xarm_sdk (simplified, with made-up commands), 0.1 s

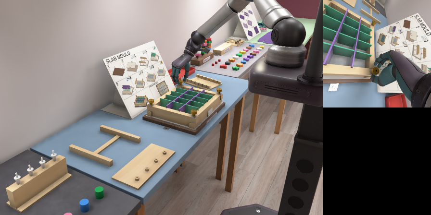R 568 -144 950, 2 -1 -100, 41 91 0, 32, tips 15 23 124, 24 71 125, 6 71 125, -10 40 66, -22 39 59. Base. Camera -125 1206 1524, 46 -77 -44, -86 -52 1
arm.set_servo_cartesian([568.4, -144.0, 950.2, -179.9, 1.2, 155.8])
arm.set_gripper_position(286)
arm.move_thumb(15.2, 23.2, 124.2)
arm.move_index(23.9, 70.5, 125.2)
arm.move_middle(6.2, 70.6, 125.5)
arm.move_ring(-9.9, 40.1, 65.7)
arm.move_little(-21.8, 38.6, 59.4)
base.move(0.0, 0.0, 0.0)

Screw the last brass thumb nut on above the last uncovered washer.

arm.set_servo_cartesian([569.8, -144.9, 950.4, -179.7, 0.7, 189.4])
arm.move_thumb(15.3, 23.3, 124.2)
arm.move_index(24.0, 70.2, 125.3)
arm.move_middle(6.2, 70.8, 125.6)
arm.move_ring(-9.9, 40.2, 64.9)
arm.move_little(-21.6, 38.6, 59.4)
base.move(-0.1, -0.1, 0.0)
